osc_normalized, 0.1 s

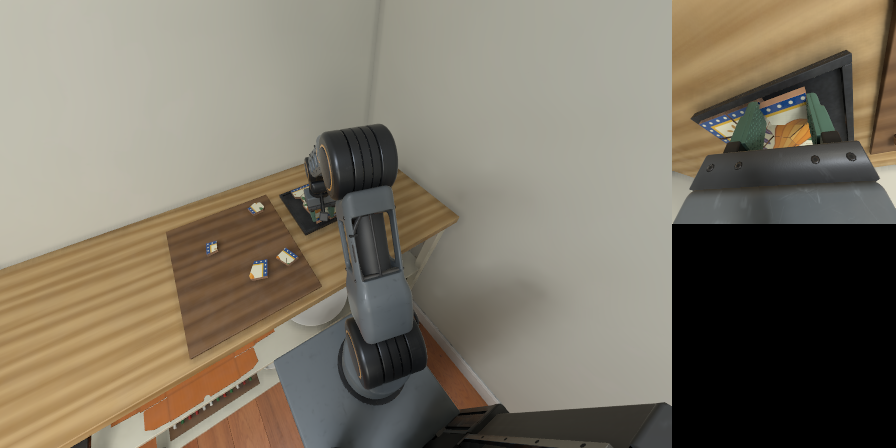R 508 -110 47, 0 0 -100, 21 98 0, 51. Base. Camera 6 127 646, 56 -33 -76, -51 -86 0

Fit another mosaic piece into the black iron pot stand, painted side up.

[0.001, -0.003, -0.007, 0.000, 0.000, 0.000, -0.02, 0.000, 0.000, 0.000]
